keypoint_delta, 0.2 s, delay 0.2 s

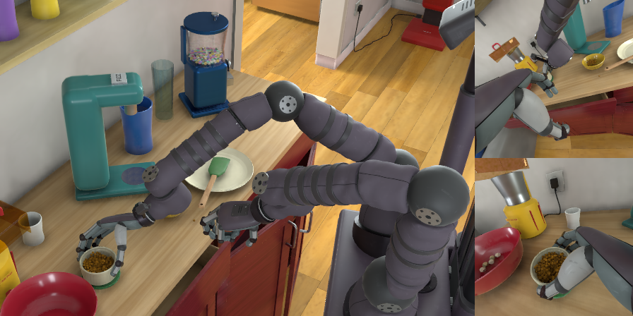R -295 1201 1108, -35 67 -65, -89 -1 46, 81, tips 15 -5 140, 21 91 141, 4 91 141, -13 89 136, -27 88 121. L 29 1088 1100, -10 98 18, 97 13 -20, 70, tips 15 0 139, 24 -84 140, 7 -84 140, -9 -32 70, -22 -32 63. Camera 1246, 2 61 79, 100 -4 0

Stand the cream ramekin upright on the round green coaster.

R500504501511499494489499505t500493500i500507500m500508500r500509500l500510500 L500500500496499501505501500t500500500i500500500m500500500r500500500l500500499
